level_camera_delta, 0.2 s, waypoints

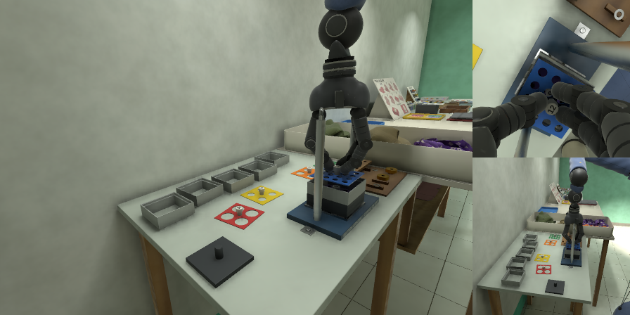R 208 175 493, 3 100 -1, 94 -3 -33, 6, tips 0 -16 177, 15 10 178, -15 16 178. Camera 286, -2 29 96, 100 6 0

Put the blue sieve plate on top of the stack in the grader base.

R500511500500501500494t500502499i500500500m500496499
